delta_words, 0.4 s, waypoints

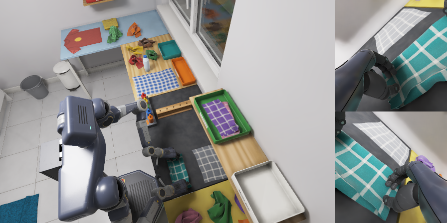R 19 1318 306, 21 97 11, 88 -23 42, 19, tips 15 30 124, 24 63 125, 6 64 126, -10 40 66, -21 39 60. L -29 1318 490, 23 97 4, -96 23 -16, 18, tips 15 -30 125, 23 -64 125, 6 -64 125, -10 -40 66, -21 -39 59. Base. Camera 1338, -5 82 57, 100 6 0

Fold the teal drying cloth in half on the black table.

R near 2 tipaway 0 open 7t499494501i500500500m500499500r500500500l500500500 L left 10 down 1 near 4 tipaway 0 open 8t500507501i500500500m500500500r500500500l500500500 B500500500
